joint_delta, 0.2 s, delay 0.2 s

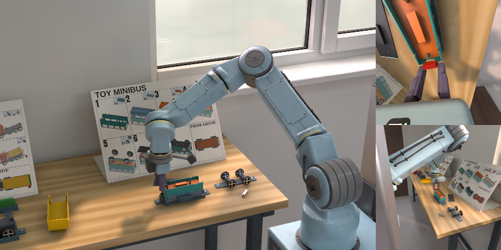R joints -92 -59 -117 105 -81 69 -17, 395 -380 65, 0 0 -100, 0 100 0, 25. Torso joints 502. Camera 876 1131 1016, -32 -85 -43, -94 35 0

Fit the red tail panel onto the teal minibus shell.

R496493493500493493508494
